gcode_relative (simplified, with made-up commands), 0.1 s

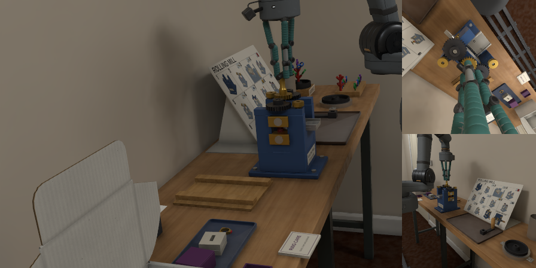R 437 99 261, 0 -1 -100, -100 1 0, 21. Base. Camera 82 1393 511, 41 -87 -28, -91 -39 -12

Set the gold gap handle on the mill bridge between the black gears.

G91 G1 X0.1 Y0.1 Z-2.0 A0.0 B0.0 C0.0 S12.7
